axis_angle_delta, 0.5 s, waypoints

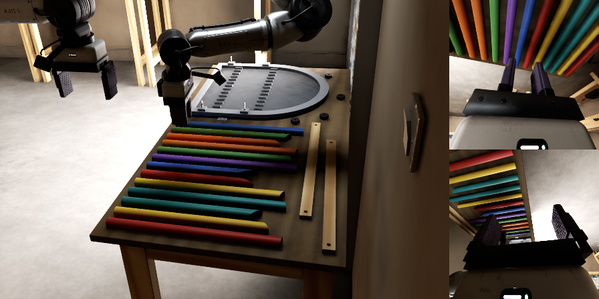R 443 74 298, 0 0 -100, 0 -100 0, 94. L 284 215 167, 0 0 -100, 100 7 0, 31. Base. Camera 1254 589 669, -83 -23 -50, -24 97 -6

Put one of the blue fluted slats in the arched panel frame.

left position: -0.5 2.0 -10.8; rotation: 0.00 0.00 -1.00 4.5
base: 0.0 0.0 0.0
